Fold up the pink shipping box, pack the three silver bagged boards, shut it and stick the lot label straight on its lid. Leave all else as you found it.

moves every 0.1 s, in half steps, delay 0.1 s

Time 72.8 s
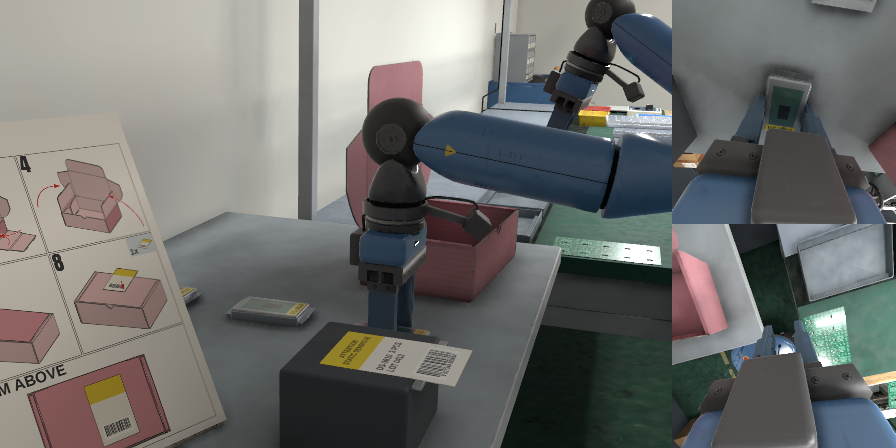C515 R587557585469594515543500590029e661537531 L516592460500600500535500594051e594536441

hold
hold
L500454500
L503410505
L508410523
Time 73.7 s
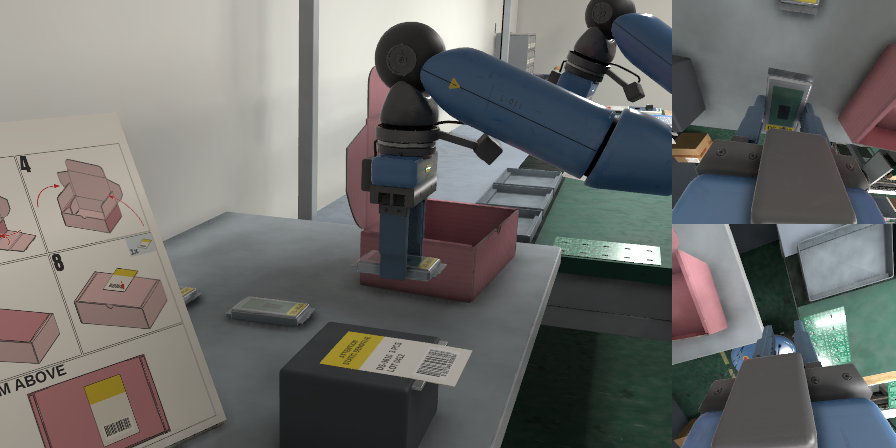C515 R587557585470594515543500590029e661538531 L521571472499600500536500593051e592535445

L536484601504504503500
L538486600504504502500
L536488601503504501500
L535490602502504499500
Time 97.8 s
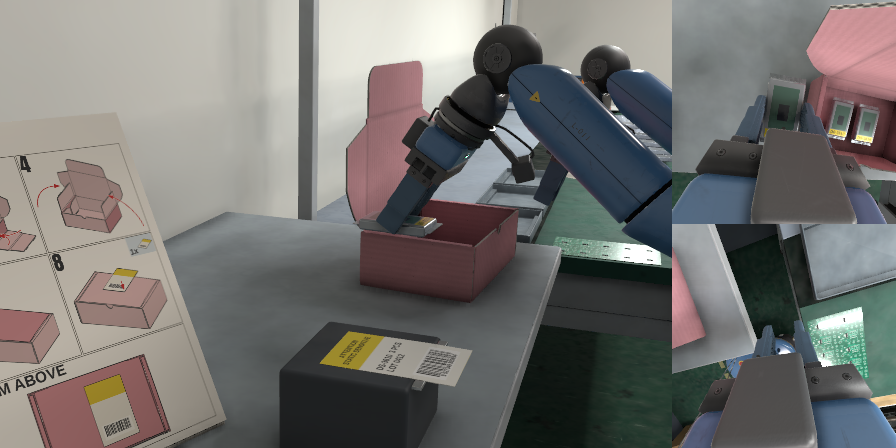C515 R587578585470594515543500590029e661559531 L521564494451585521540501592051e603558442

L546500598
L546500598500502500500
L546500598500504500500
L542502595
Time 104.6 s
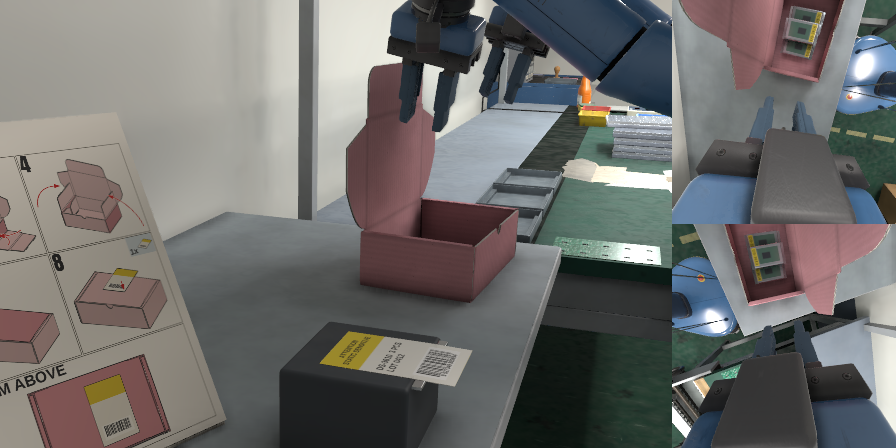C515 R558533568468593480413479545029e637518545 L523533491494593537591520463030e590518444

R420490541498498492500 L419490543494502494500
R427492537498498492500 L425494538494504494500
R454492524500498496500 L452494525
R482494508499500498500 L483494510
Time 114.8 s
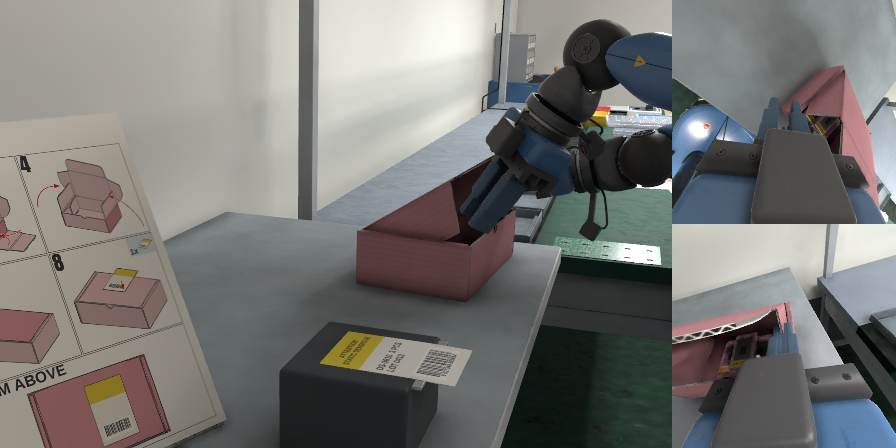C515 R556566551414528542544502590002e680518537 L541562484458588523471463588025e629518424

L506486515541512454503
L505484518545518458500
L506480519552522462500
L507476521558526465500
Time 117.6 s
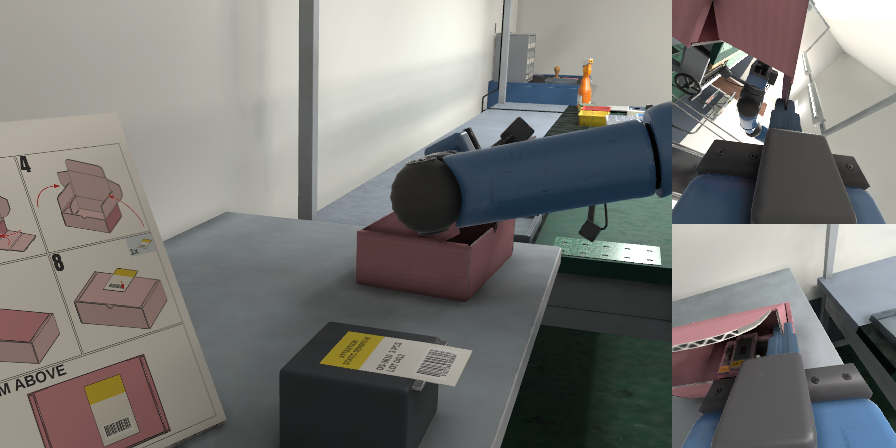C515 R556566551414527542544502590002e680518537 L549547502543500590453414522002e598520438

hold
R500500500498500501508 L500502500499500498504
hold
hold
L500502500
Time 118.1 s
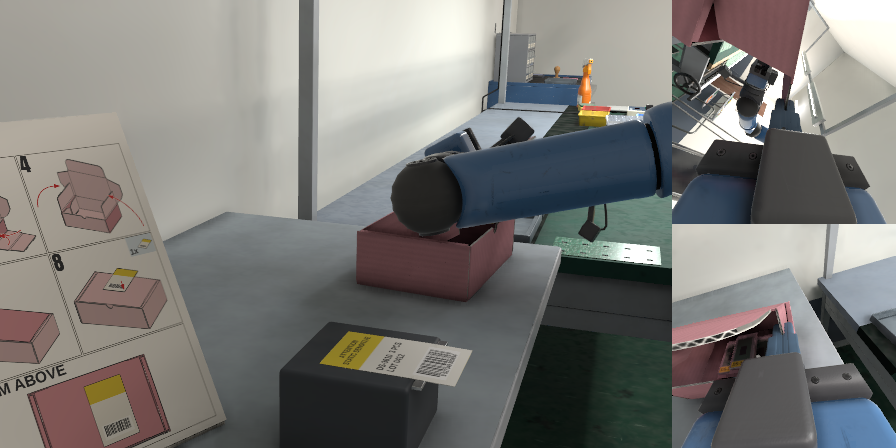C515 R556566551413527542544503590010e680518537 L549547502543500590453415522002e598520438

R500500500499500498508
hold
hold
hold
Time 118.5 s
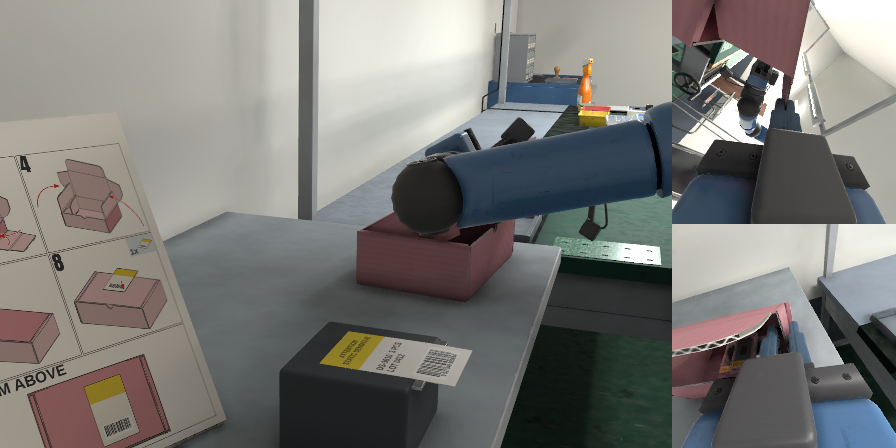C515 R556566551414528542544503590018e680518537 L549547502543500590453415522002e598520438

R514496492
R541486479
R560486496507506492500
R564496544518516474500
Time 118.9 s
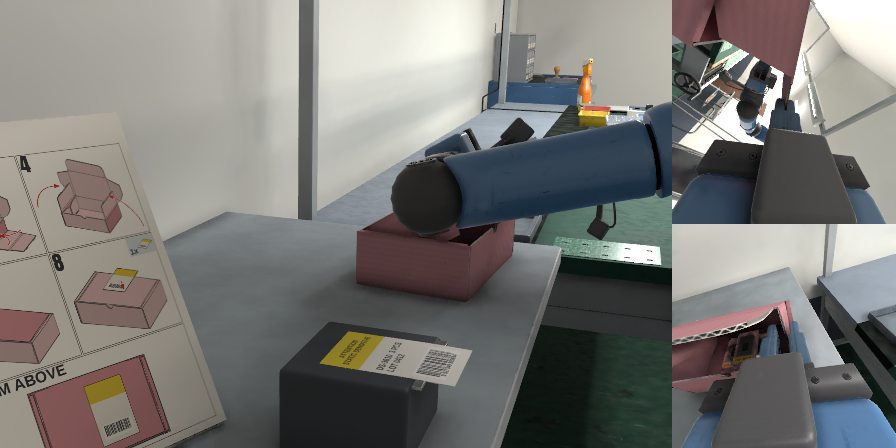C515 R562564549414529542545502589018e686516541 L549548502543500590453415522002e598520438

R564504581520524459500
R565506590518526451500
R541500576512522452506 L500500500501500502500
R492488551505510456500 L500500500502500503500
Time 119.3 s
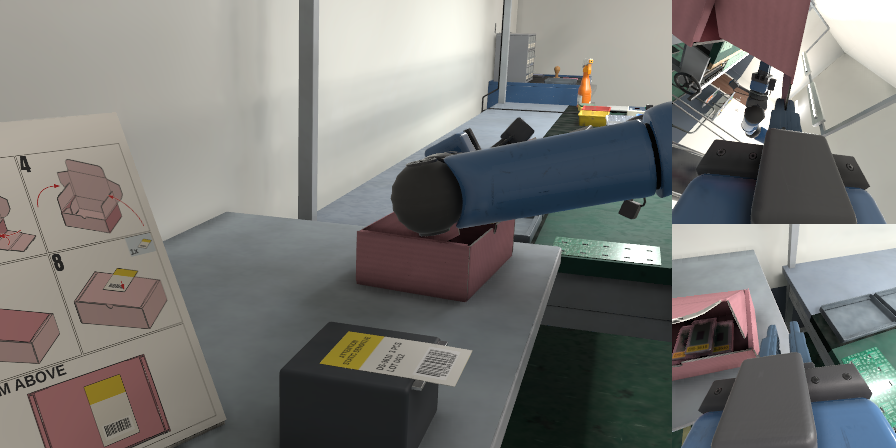C515 R576565565435546560555474579018e690515537 L549548502543500590453415522002e598520438

R452478529500498459511 L498500501503500505500
R437476522496490461500 L498500501504500507500
R436476520493482463517 L498500501504500507500
R438474517490472466500 L498498501504500507500
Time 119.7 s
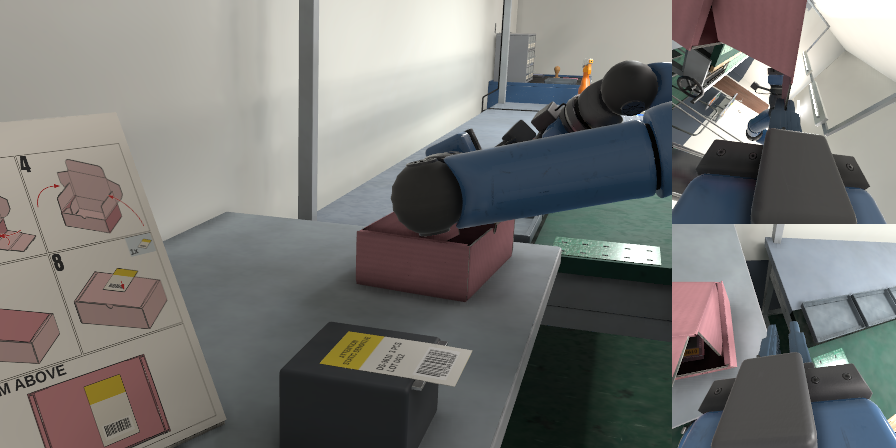C515 R566560572450564558542460581018e673520533 L549548502543500590457412521002e598520438

R437476510489462469522 L500498500504500507500
R436482501489452469500 L500498500504498507500
R432488490490440471522 L500498500504498507500
R419494475490430474500 L498498501505500509500
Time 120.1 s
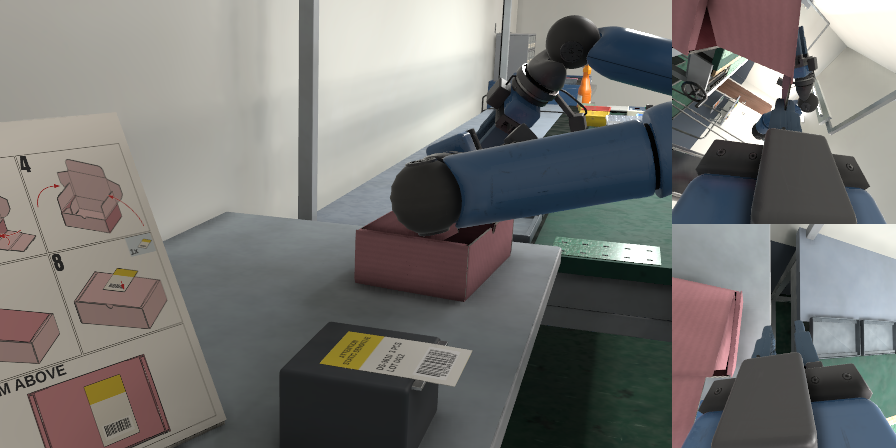C515 R552556573452580536504461592045e655521535 L548547502542500591461410519002e598520438

R410500459486420476505 L498500501505500509500
R409506445483412478500 L498500501504500507500
R415510440480412481505 L499498498504500507500
R426510443476418486500 L499498498504500507500
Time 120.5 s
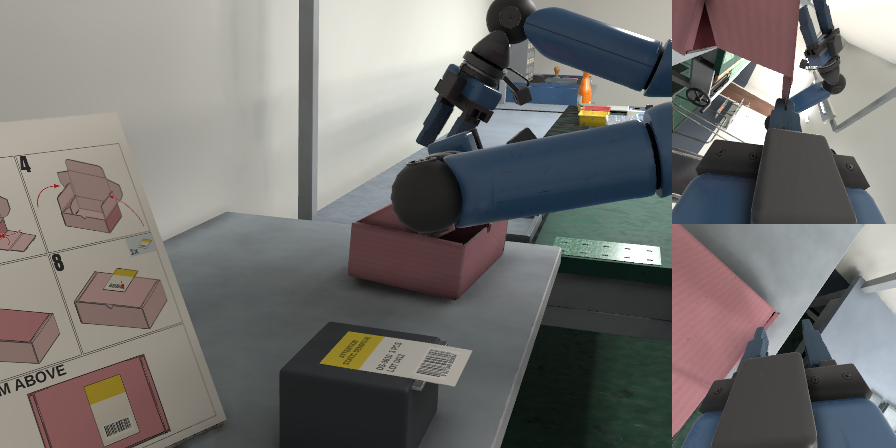C515 R532557563457590497442476578056e629516543 L548547503542500591466407516002e598520438

R438508448475424489500 L500500500503500505500
R464518440483450494500 L501502502507500512500
R491534431494482497500 L502506499510500522500
R507536443 L503506498511500524500
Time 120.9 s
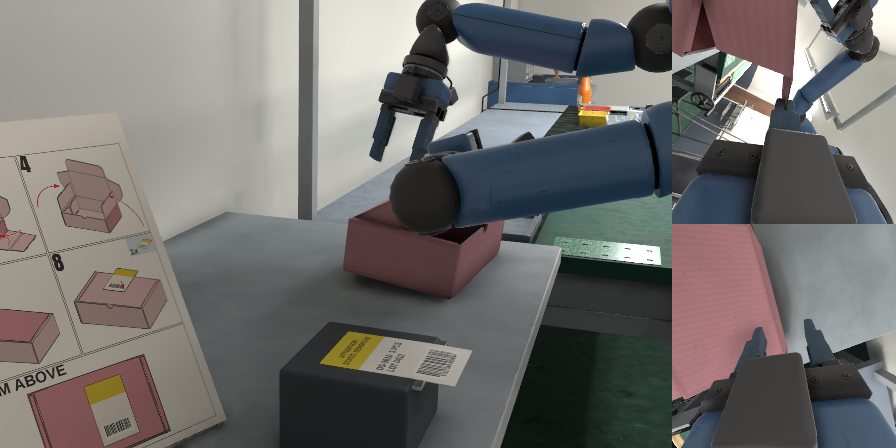C515 R521560551473590467412490547056e614510546 L548548503542500591474404513002e598520438

R513526465500500500500 L505506497511500524500
R509516483 L504504500510502517500
hold
hold
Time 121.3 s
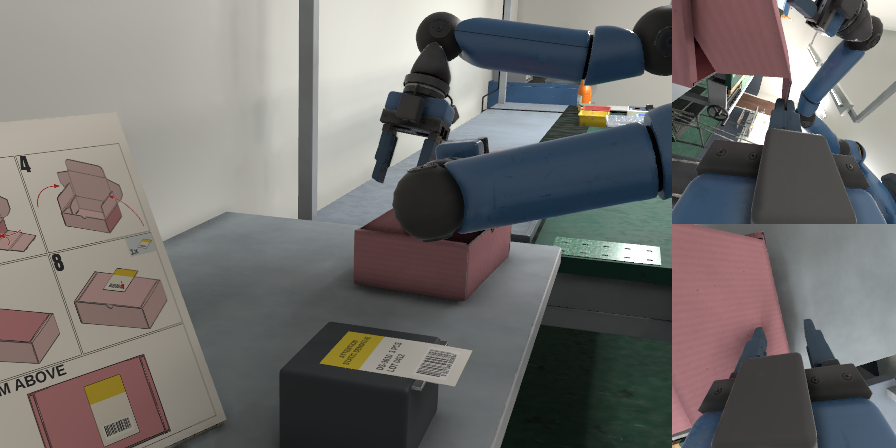C515 R523564544473590467412490546055e616511544 L549550502542501591486401507002e598520438

L500498504504502503500
hold
L500496504
L500498504504502507500
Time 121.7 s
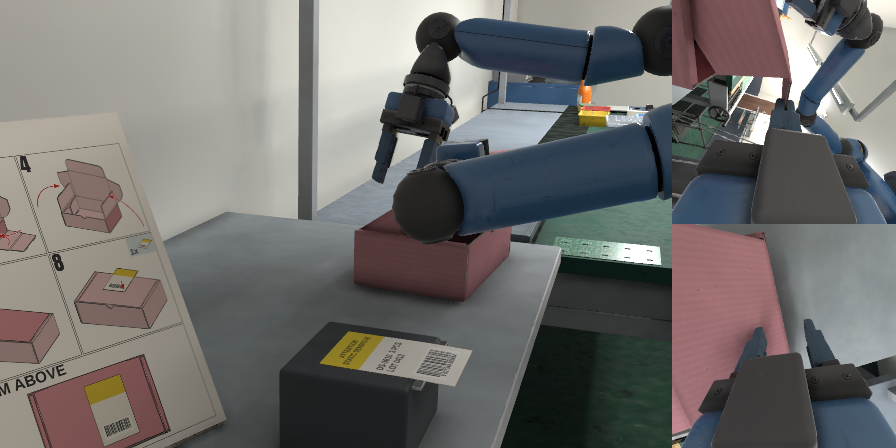C515 R523565544473590467412491546055e616511544 L549550502542501591487401507002e598520438

L500506504514502529500
L500514504526502550500
L496518505530502557500
L496518505529502559500
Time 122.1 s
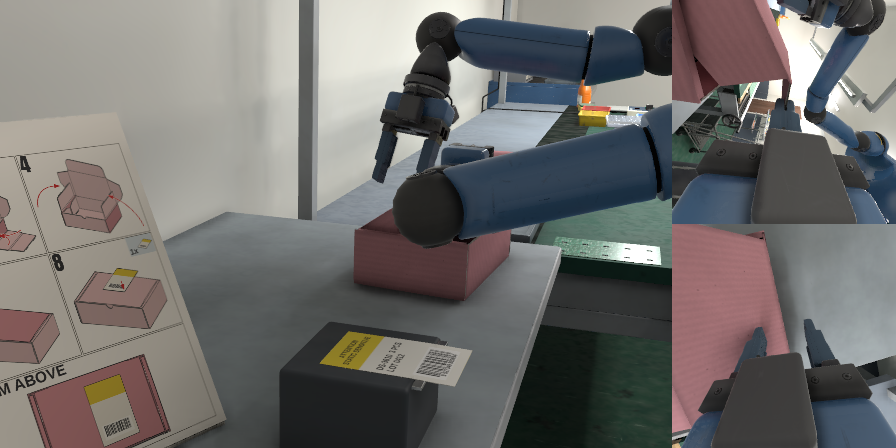C515 R523564545473590467412491546055e616510544 L548552502542501591512401495002e596520439

L495518507529500559500
L493516508529502559500
L491514508529502559500
L491512508528502558500
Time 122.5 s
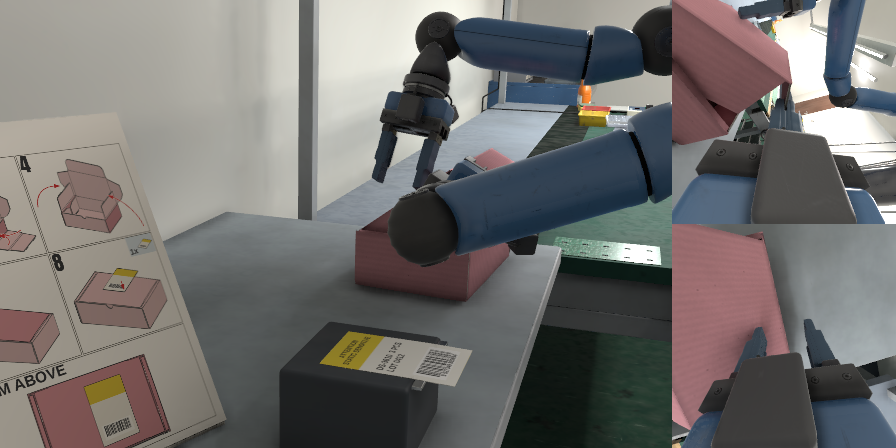C515 R523564544473590467412491546055e616510544 L547557503542500591552418476002e591519439

L491510508525502552500
L492506507521502541500
R502508499 L496502505513502527500
L499498503505502509500
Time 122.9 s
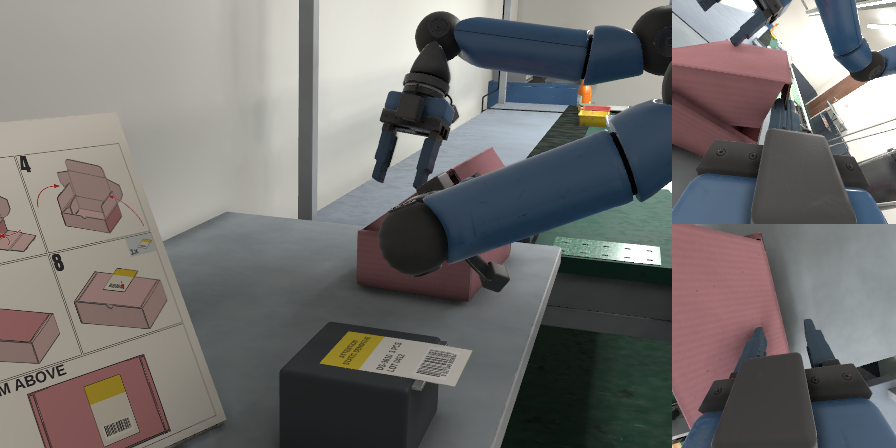C515 R523564544474590466412491546055e616510545 L544559504541500591576445466002e588518440

L506492499493504483500
L511486496484504463500
L515484494479502450500
L515482494476502445500
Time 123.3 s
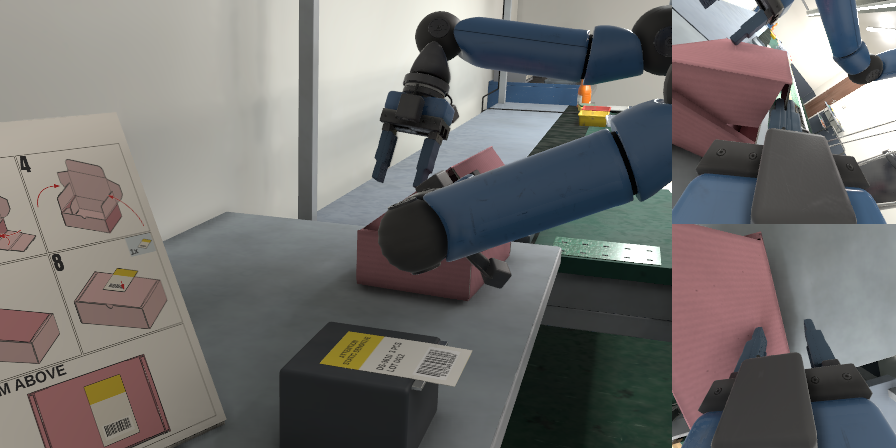C515 R523564544473590466412491546055e616510544 L546558503541500591565430471002e591519439

L513482495476502445500
L511484499478504453512
L507490501487504473500
L504496503497504490500
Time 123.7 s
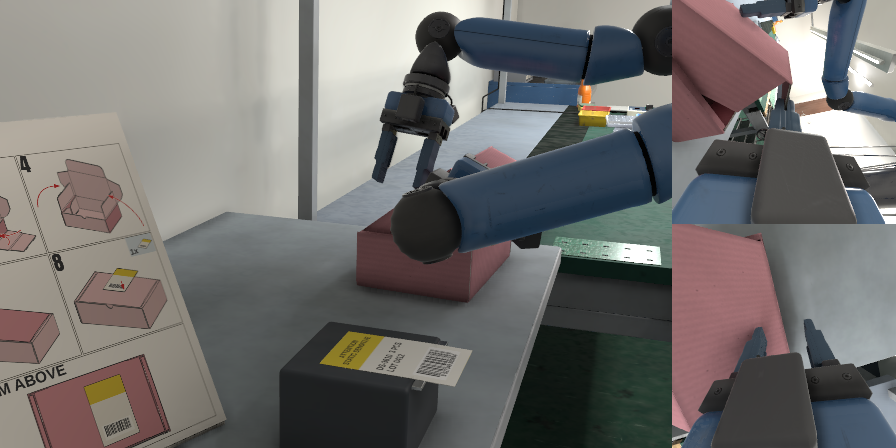C515 R522564544473590466412491546055e616510544 L548554502541501591533407486002e595520439

hold
L498500501500502500514
hold
L499500498
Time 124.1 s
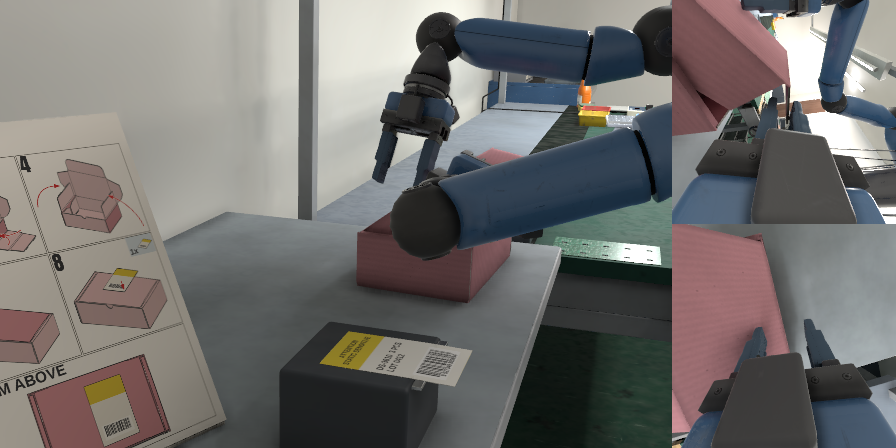C515 R523564544473590466412491546055e616511544 L548554503543500591531406486028e594519439

hold
L496500493
L481498462498500497500
L471498441497500495500
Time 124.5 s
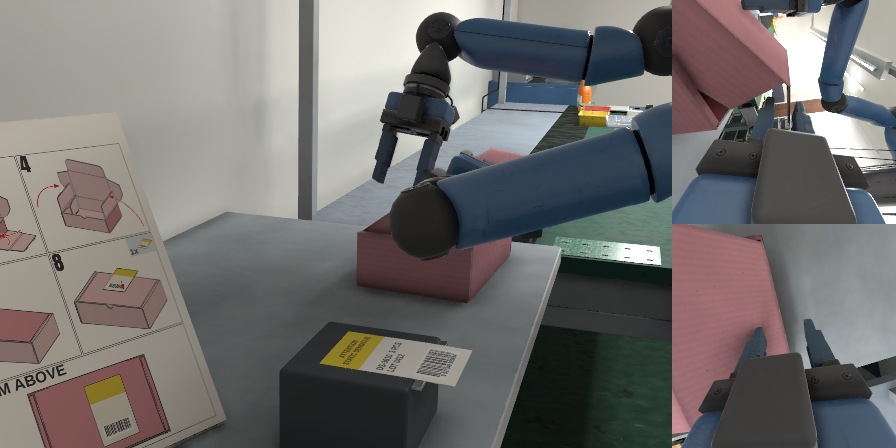C515 R523564544473590466412491546055e616511544 L547554501543500590530406486028e593519438

L481498458498500497500
hold
L500500500
hold
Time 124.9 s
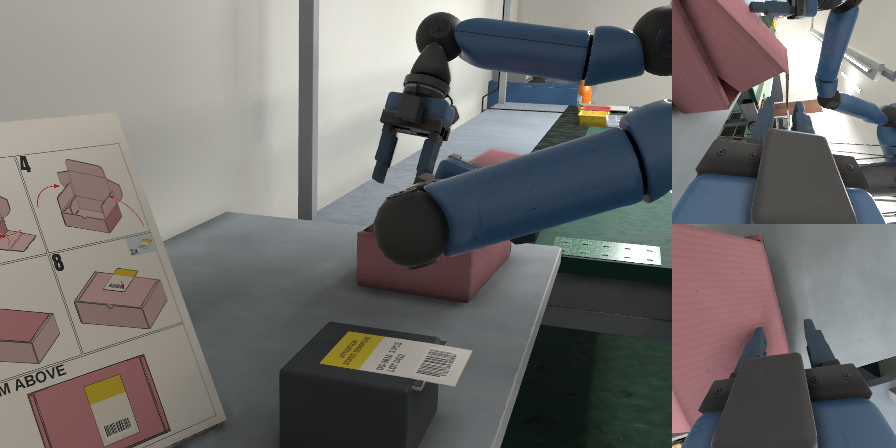C515 R523564544473590466412491546055e616511544 L544553493543500590528405487028e591519437

L500498500497502506507
L497490502484510532500
L491480505473518559514
L487474505469520568500
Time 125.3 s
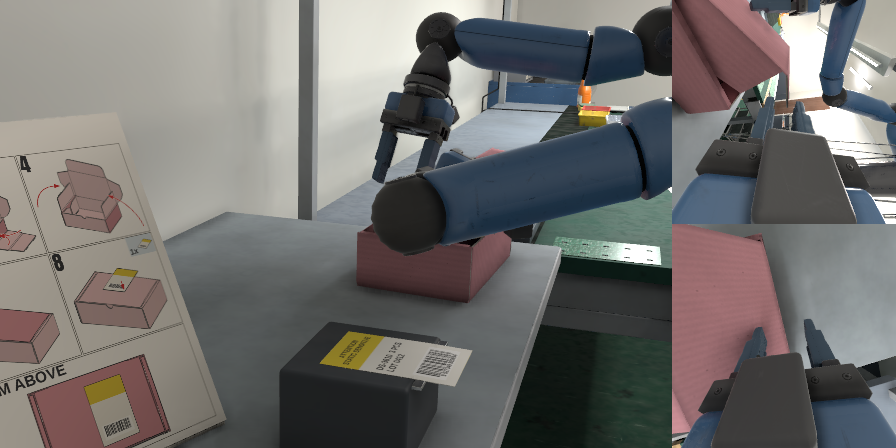C515 R523564544473590466412491546055e616511544 L543552494546516587544410493039e593519438

L485474502467518567507
L485474502468516562500
L484474504471516558507
L485476506470516553500
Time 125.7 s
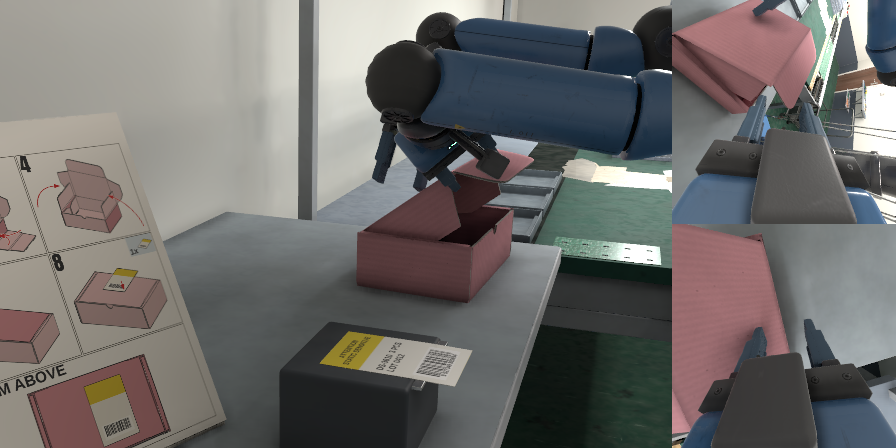C515 R523564544473590466412491546055e616511544 L540546494538558572582442503055e596520439

L487478510470516549507
L491482517473518545500
L498484524473520543506
L504488535473522538500
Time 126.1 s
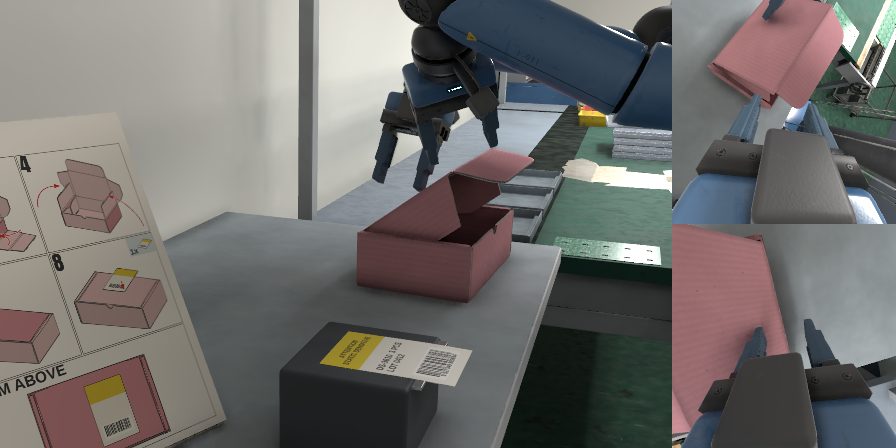C515 R523564544473590466412491546055e616511544 L538542497520583552597477500069e597520442

L508494543473526534505
L513498548473526529500
L515500551475526528506
L516502553475526528500
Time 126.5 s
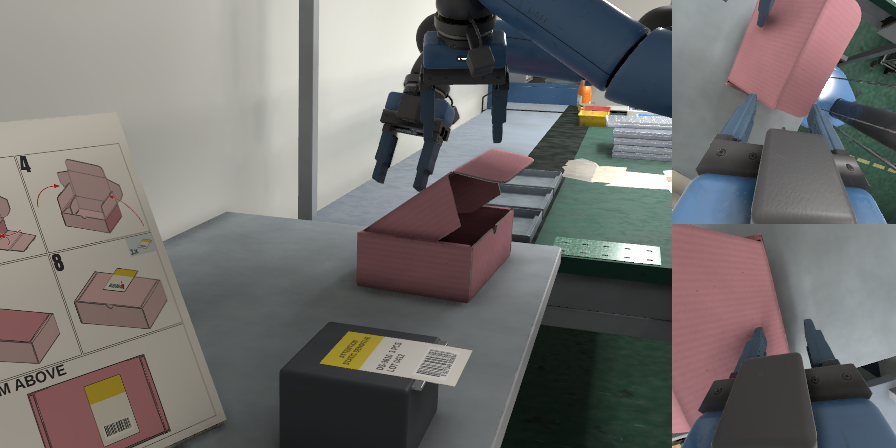C515 R523564544473590466412491546055e616511544 L540540507505595531598501483080e596519448

L516500553472526527506
L516498553472524527500
L515504551477520524500
L516524544487512514500
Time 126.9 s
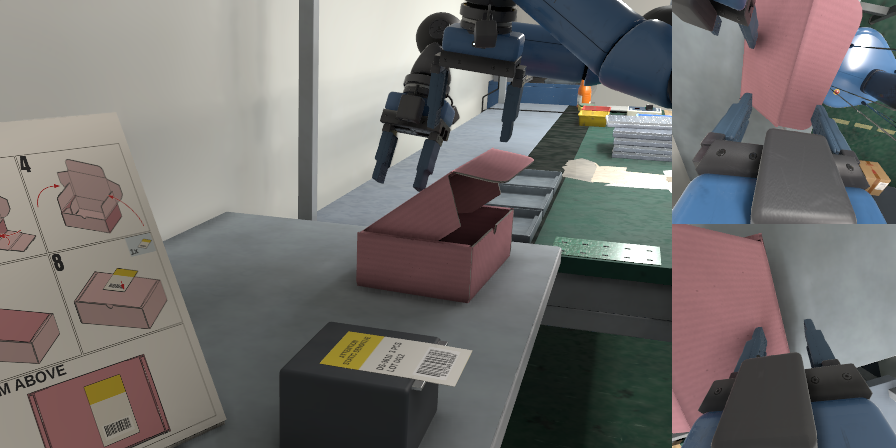C515 R523564544473590466412491546055e616511544 L544540519488599511591516462086e596517457

L514542533
L509546520500500500500
R498504501 L505538509
R488496502 L504522503
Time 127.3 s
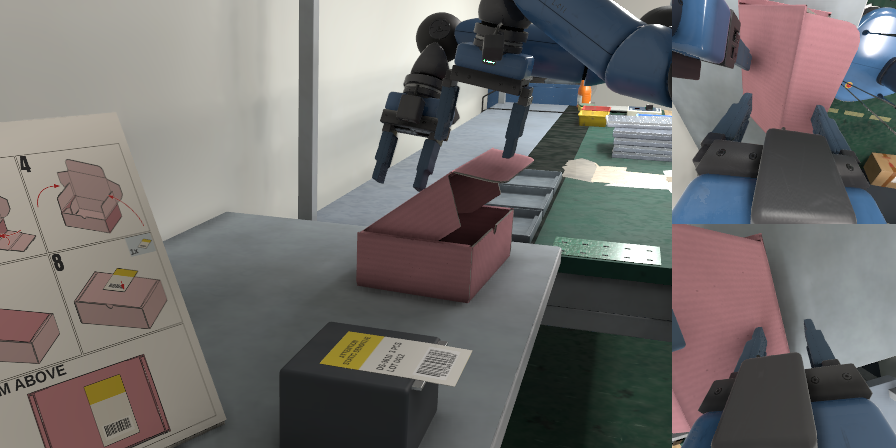C515 R523564544473590466412491546055e616510544 L547549525484598507589518459086e597517458

R471494505501498502500
R449512515
R436534525
R445548513
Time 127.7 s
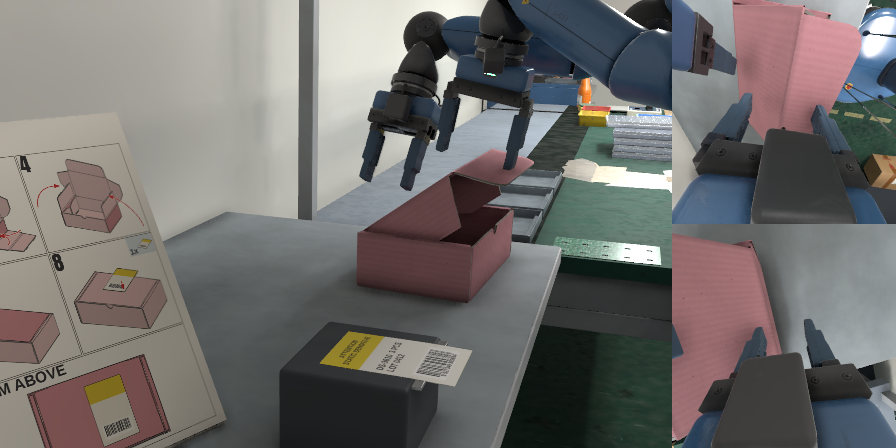C515 R514566546473590466411491545056e605503547 L547551525484598507589518459086e598518457

R470558487
R494552473
R512530477
R515512487
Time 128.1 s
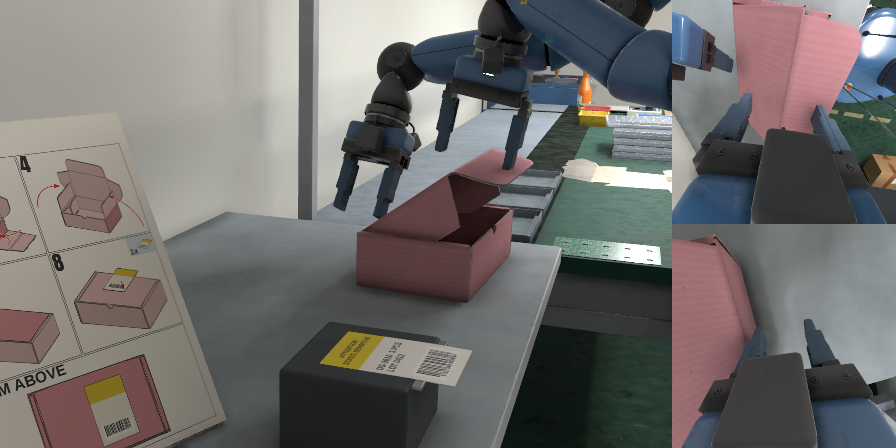C515 R509577544473590466411491545056e599499547 L547551526484598507589517459086e598518457

hold
R503502498
L498500501
hold
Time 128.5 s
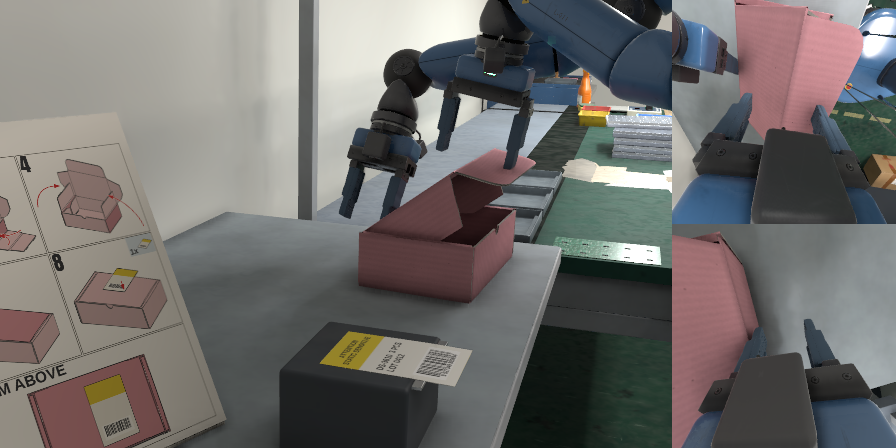C515 R510578543473590466411490545055e601501546 L547551525484598507589517459086e598518457

L500502500
L500512500
L501522502
L499526503
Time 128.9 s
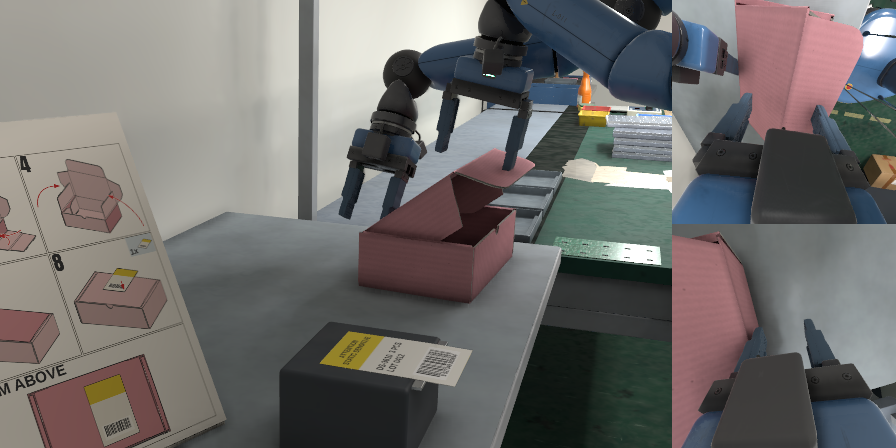C515 R510578543473590466411490545055e601501546 L547552526484598507589517459086e598518457

L493526504
L490524506
L488522507
L485522506
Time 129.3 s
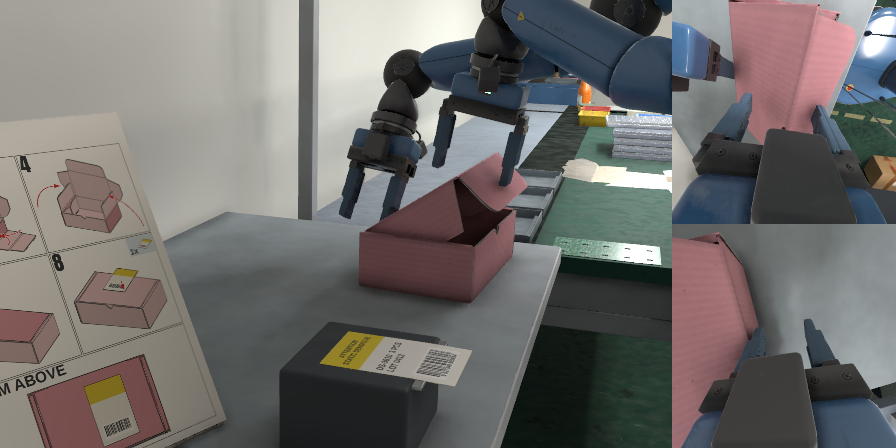C515 R510578543473590466411490545055e601501546 L546558526485599507589517459086e597518457

L483520507
L482518508
L482516508
L488520507502500503500
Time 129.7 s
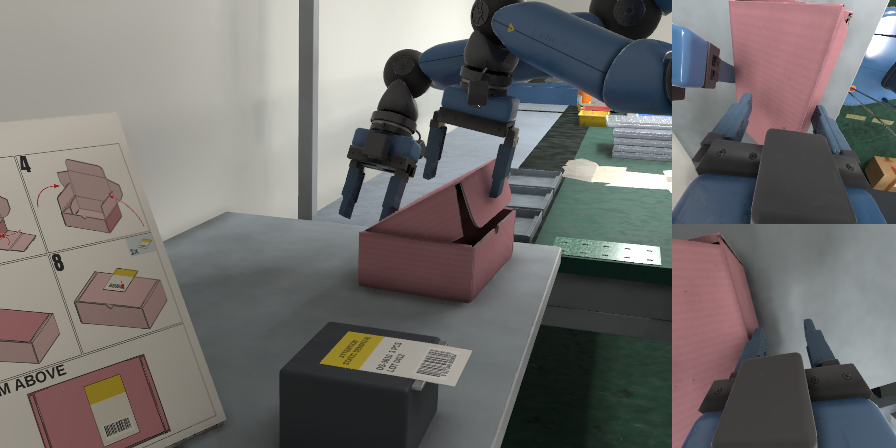C515 R510578543473590466411490545055e601500546 L542562528485599507589517459086e596517459

L497526502503500505503
L503526498507500512500
L509524495508500518506
L512520493505502509500
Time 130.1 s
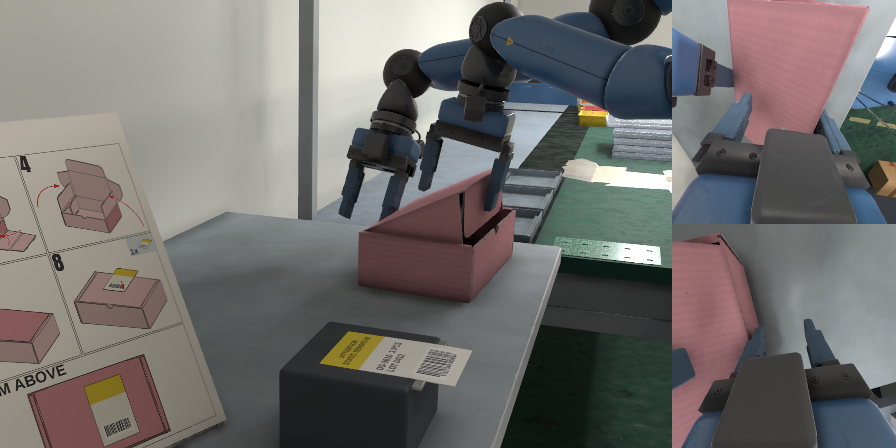C515 R510578543473590466411490545055e601500546 L542567528479597510588523459093e599518455

L517514493499502494500
L517512493492500482500
L518512492487500473497
L514514492487500473500
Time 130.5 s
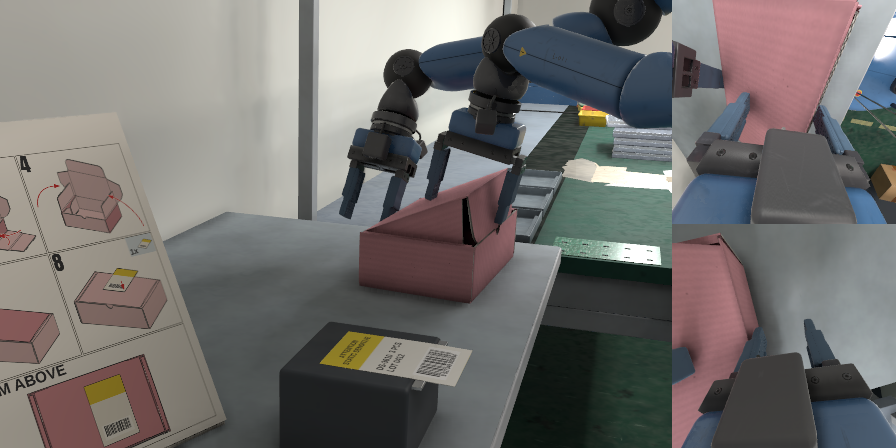C515 R511578542473590466411490545056e601501546 L546569527486599507590516458093e597518457

L509516495488500479500
L507514496491500484500
L505512497495500487500
L503512496496500489500
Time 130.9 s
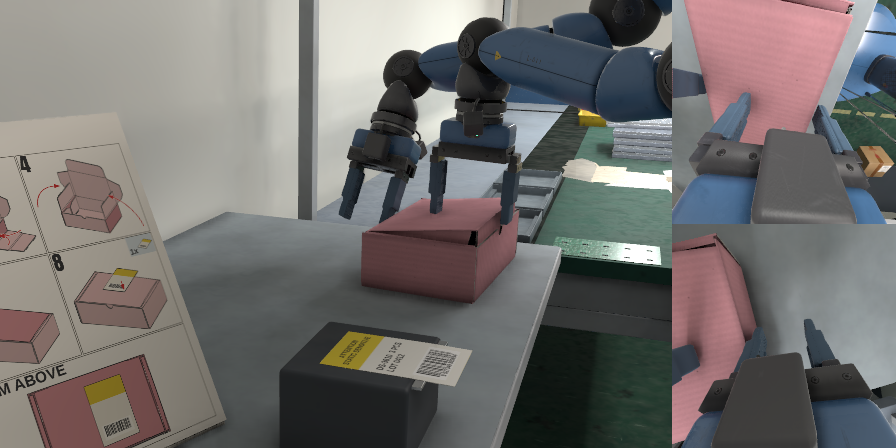C515 R510578543473590466411490545056e601501546 L547572526499600501591501458090e594516461

L503512496494500490500
hold
hold
R500488504 L513472486500498496500
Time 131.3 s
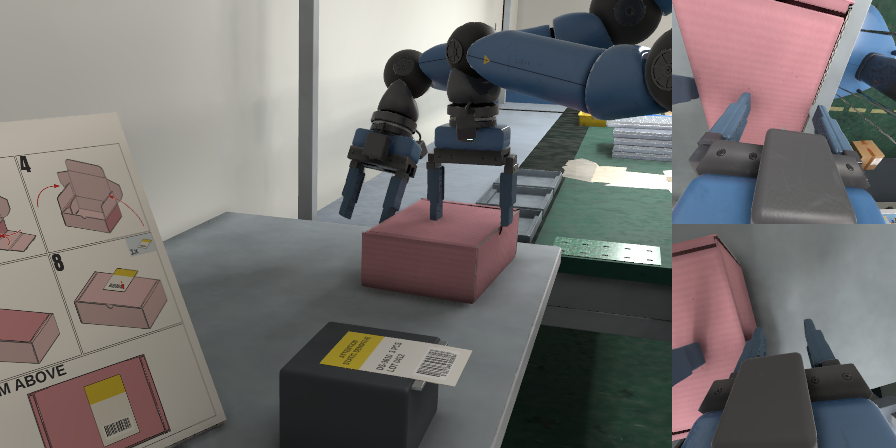C515 R511578543473590466411490545056e601501546 L547573526503600499591496458090e592515462

R502476508 L520442470502494495496
R505472509 L515450453509482488500
R505472509 L508478433516468479500
R504474507 L500494422516462479500
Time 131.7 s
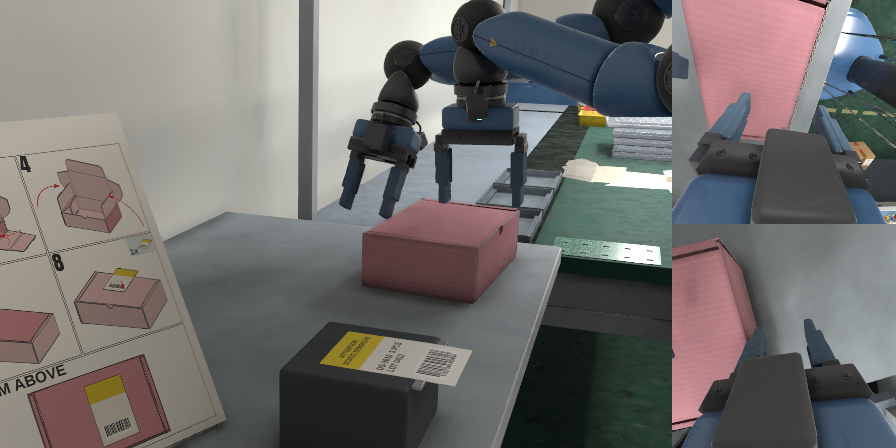C515 R511573544473590466411490545056e603502547 L550564518510599504594492467090e596518453

R504476507 L495498418512464484497
R508478509 L492500417511464487500
R510480510500502500497 L493502419511462487497
R514482508497506499500 L496500420510460485500
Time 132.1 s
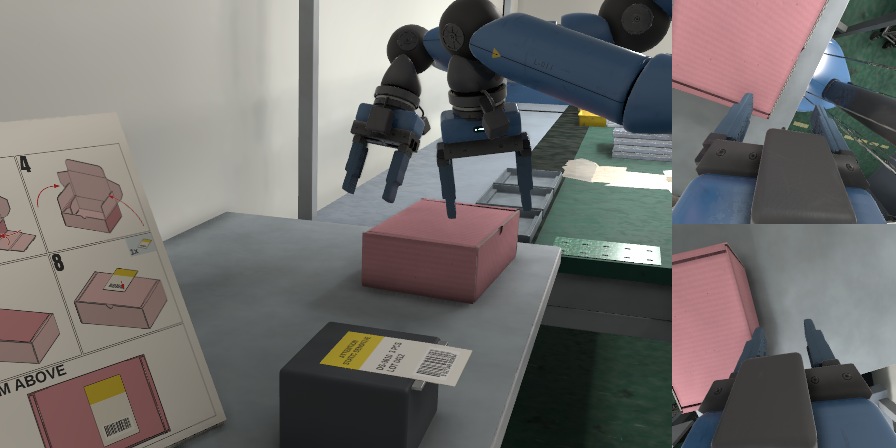C515 R512568546473590467412490546056e606504547 L549564500519596519598482494080e603521442

R517484509496508500500 L493500419510458485497
R518486508495510503500 L491500420510454485500
R520490507495512503497 L491500420510454485497
R523492508494514501500 L491500418512452484500
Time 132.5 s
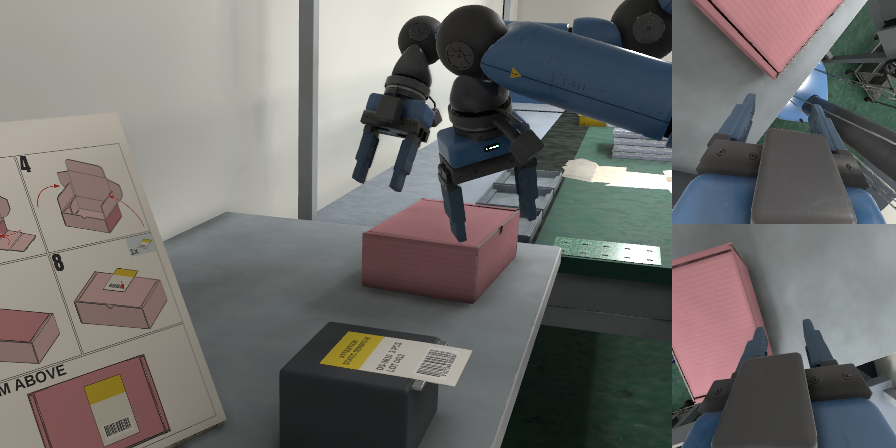C515 R516565548469589466415491552049e612508547 L547564482521591535592470525074e611521436

R526492509494514501497 L491500418514450485497
R526492509497512502500 L489498419514450485500
R526492509497512502497 L489498419513448486497
R526494509494512501500 L489500419515448487500
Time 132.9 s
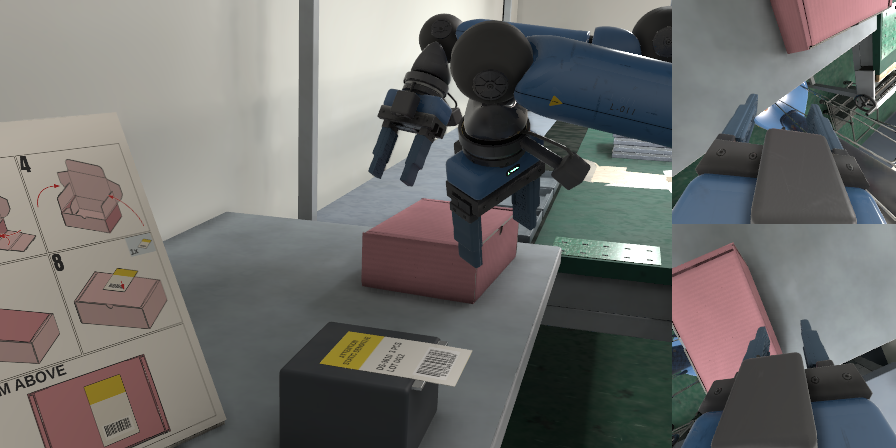C515 R521563550465587466421492561043e619512546 L545564463514584552572455553068e616521437

R524494510494512501497 L486500418516448488497
R524492510494512501500 L483500418517448490500
R526492509494512501497 L483500418520450491497
R526494509497512502500 L483498418520452491500
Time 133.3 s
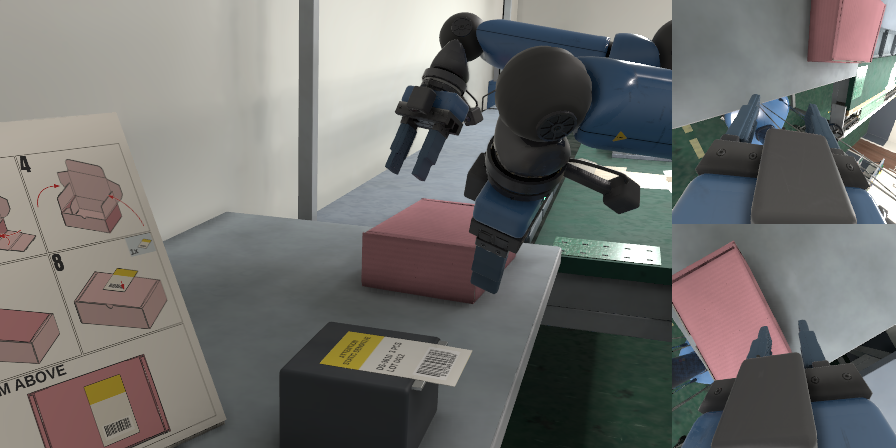C515 R527561552460585465427494568037e626515545 L542563445497575566542441569062e616521439

R526494509497514502497 L483498418521456493497
R524492510494514501500 L484500419523458492500
R524492510494512501497 L484500419523460492497
R526494509495512503500 L483504418526464492500
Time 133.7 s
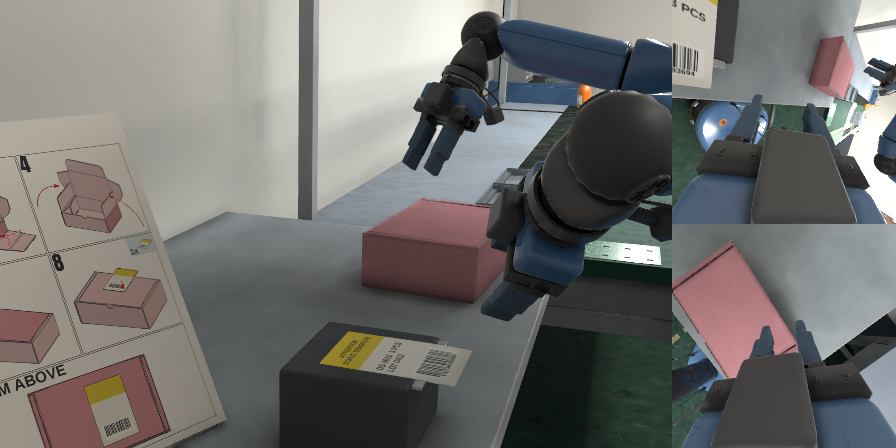C515 R533560554456583467435496576031e633517544 L539563427477563574514427566056e610521436

R526494509495512503497 L483508413530466492497
R524492510496512500500 L483512409535466489500
R523492508496512500497 L483514409540470485497
R520494507497510502500 L487512425540476485500
